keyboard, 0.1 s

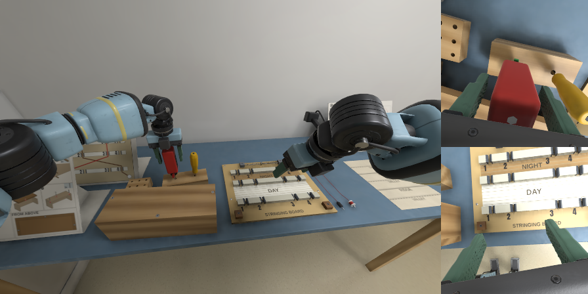R 201 295 305, -11 91 41, 97 0 24, 80. L -196 368 447, 0 100 0, 98 0 21, 68. Base. Camera 547, 0 57 82, 100 0 0

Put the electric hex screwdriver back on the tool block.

L> r16
